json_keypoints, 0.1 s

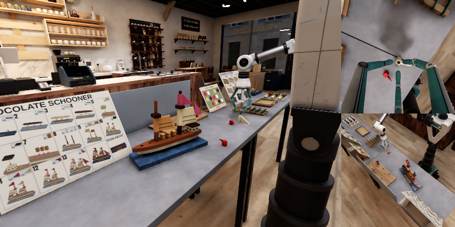R 374 -490 70, 0 0 -100, -100 9 0, 34, tips 0 -24 199, 20 12 199, -20 12 200. Base. Camera -13 535 386, 66 -69 -30, -73 -68 -3
{"arm": {"points": [374.4, -489.3, 189.6, 400.8, -491.8, 69.5, 347.1, -487.2, 69.6], "thumb": [0.0, -23.6, 199.4], "index": [19.9, 11.6, 199.3], "middle": [-20.2, 11.8, 199.6]}, "base": [0.0, 0.0, 0.000]}

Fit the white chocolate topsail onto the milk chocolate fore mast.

{"arm": {"points": [370.5, -489.9, 175.2, 398.0, -492.1, 55.4, 344.0, -488.4, 55.1], "index": [20.2, 12.0, 199.3], "middle": [-20.1, 12.0, 199.4]}, "base": [0.0, 0.1, 0.000]}
